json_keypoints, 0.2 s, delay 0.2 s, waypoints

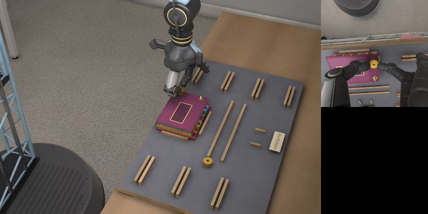R 608 98 75, 0 1 -100, 23 97 1, 16, tips 0 -22 158, 30 114 165, 0 17 160, -30 116 164. Camera 867 -978 1002, -21 71 -67, 96 28 -1
{"arm": {"points": [608.1, 97.2, 194.9, 604.2, 80.7, 74.7, 612.6, 116.1, 75.1], "thumb": [0.0, -22.3, 157.9], "index": [30.3, 114.4, 165.0], "middle": [0.0, 17.4, 160.3], "ring": [-30.3, 116.4, 164.2]}}

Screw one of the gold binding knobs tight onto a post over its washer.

{"arm": {"points": [609.1, 96.8, 193.7, 599.5, 92.9, 73.6, 619.8, 102.0, 73.8], "thumb": [0.0, -21.1, 156.6], "index": [30.3, 110.4, 168.0], "middle": [0.0, 14.2, 159.0], "ring": [-30.3, 116.7, 164.1]}}
